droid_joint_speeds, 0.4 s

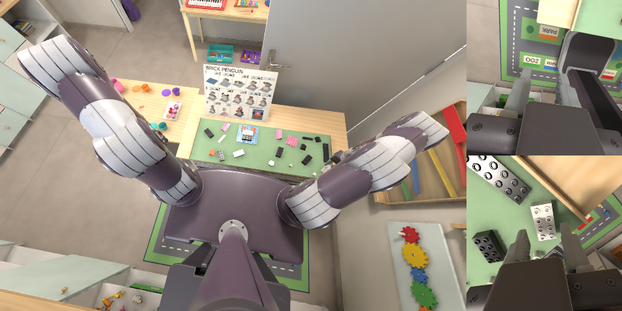R joints 47 58 21 85 1 16 -9, 335 -485 72, 0 1 -100, -62 -78 0, 44. L joints 49 14 38 119 0 10 -50, 232 387 209, 0 0 -100, -1 -100 0, 36. Torso joints 843. Base. Camera -3 8 895, 36 6 -93, 16 -99 0

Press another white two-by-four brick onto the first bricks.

[0.00, 0.03, 0.00, -0.02, 0.00, -0.01, 0.00, 0.54, 0.00, 0.00, 0.00, 0.00, 0.00, 0.00, 0.01, 0.62, 0.000, 0.000, 0.000, 0.000]
